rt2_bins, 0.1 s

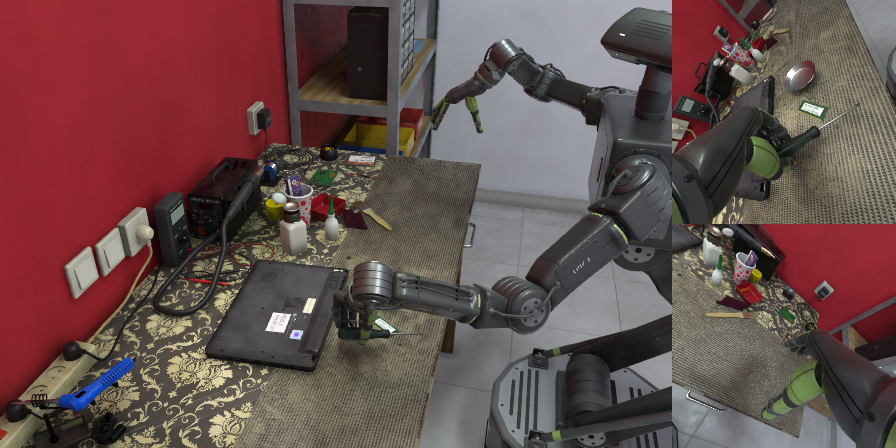R 439 -225 219, 0 0 -100, 100 0 0, 96, tips 15 -12 123, 21 106 124, 4 106 125, -13 107 122, -28 104 102. L 531 456 49, 7 3 -100, -43 90 0, 20, tips 16 -27 124, 21 -62 125, 4 -62 125, -12 -62 121, -28 -59 109. Camera 285 1382 880, 26 -82 -52, -96 -29 -2

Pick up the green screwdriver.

0 128 128 128 128 128 128 0 128 128 128 128 128 128 128 128 128 128 128 128 128 128 128 133 127 135 132 115 125 241 128 128 128 128 128 128 128 128 128 128 128 128 128 128 128
